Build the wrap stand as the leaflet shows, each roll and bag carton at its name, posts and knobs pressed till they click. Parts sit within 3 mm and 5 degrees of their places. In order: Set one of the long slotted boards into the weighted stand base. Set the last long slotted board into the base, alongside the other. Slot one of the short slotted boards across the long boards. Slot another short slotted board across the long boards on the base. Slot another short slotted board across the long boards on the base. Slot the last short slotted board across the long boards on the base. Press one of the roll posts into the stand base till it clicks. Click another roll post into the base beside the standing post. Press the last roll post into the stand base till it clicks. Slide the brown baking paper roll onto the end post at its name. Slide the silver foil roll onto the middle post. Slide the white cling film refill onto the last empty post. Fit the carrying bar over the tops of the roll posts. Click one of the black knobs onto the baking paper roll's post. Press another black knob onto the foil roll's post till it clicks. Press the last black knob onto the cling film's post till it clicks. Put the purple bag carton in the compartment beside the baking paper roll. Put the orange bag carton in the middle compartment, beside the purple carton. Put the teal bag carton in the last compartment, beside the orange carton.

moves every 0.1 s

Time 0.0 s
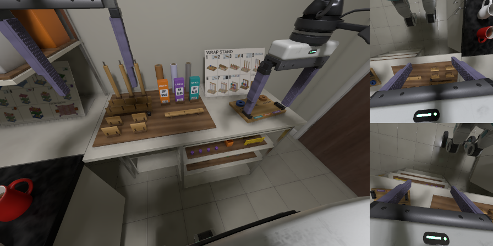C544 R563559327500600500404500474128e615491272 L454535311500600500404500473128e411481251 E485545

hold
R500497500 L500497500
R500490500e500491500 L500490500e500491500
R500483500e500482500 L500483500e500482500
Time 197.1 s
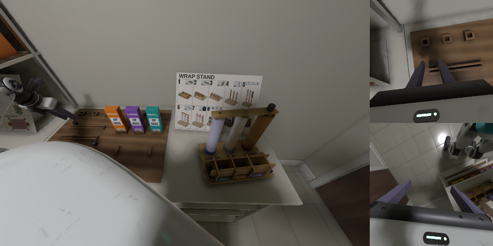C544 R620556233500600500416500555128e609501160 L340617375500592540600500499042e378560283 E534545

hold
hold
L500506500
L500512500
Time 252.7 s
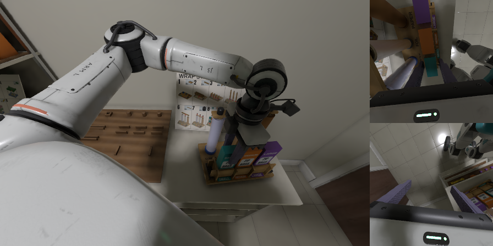C544 R620556233500600500416500555128e609501160 L538594306500600500512500401047e467521332 E534545

L499476501
L498469501
L495464503
L489460506e486479497
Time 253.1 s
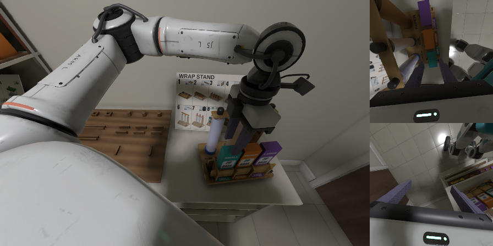C544 R620557233500600500416500555128e609501160 L536579307501600500512500401047e465515331 E534545

L482457509500500500533
L477456512
L471462516
L464470520
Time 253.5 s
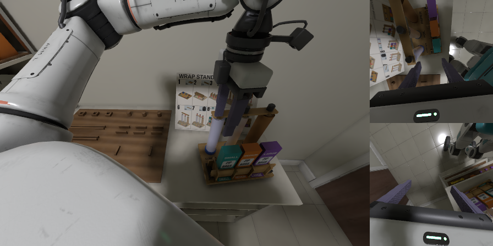C544 R620557233500600500416500555128e609501160 L525562313501600500512500401077e454508331 E534545

L457482522
L453495524
L453502525
L453505526
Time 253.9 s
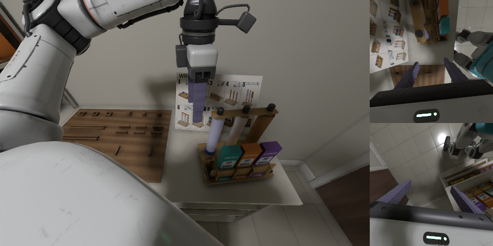C544 R620557233500600500416500555128e609501160 L504559324501600500512500401080e434511331 E534545

L453506525e455514493
L453506525e456512489
L453505525
L453505525
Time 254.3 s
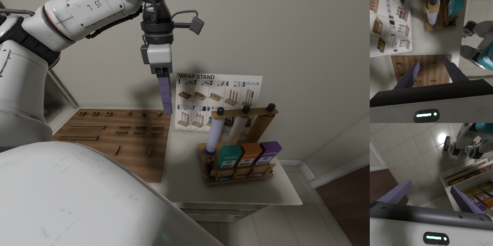C544 R620556233500600500416500555128e609501160 L483562335501600500512500401080e414518326 E534545

L452505525
L452505526
L454505525
L456505523
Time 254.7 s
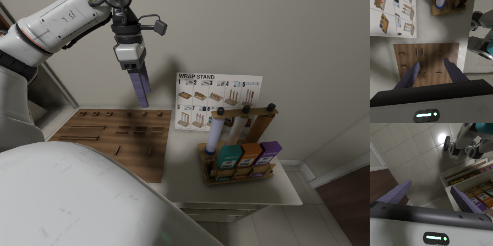C544 R620556233500600500416500555128e609501160 L462564345501600500512500401080e400526319 E534545

L463504520
L474502514
L486501508
L495501503
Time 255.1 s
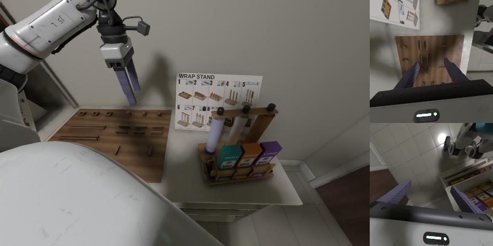C544 R620556233500600500416500555128e609501160 L452565350501600500512500401080e394529314 E534545

hold
hold
L500500500
hold
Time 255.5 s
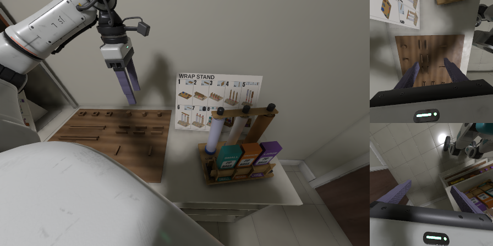C544 R620556233500600500416500555128e609501160 L452565350501600500512500401080e394529314 E534545

hold
hold
hold
hold
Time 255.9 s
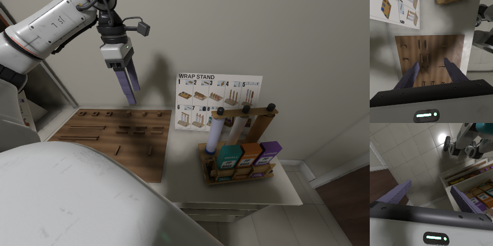C544 R620556233500600500416500555128e609501160 L452565350501600500512500401080e394529314 E534545

done
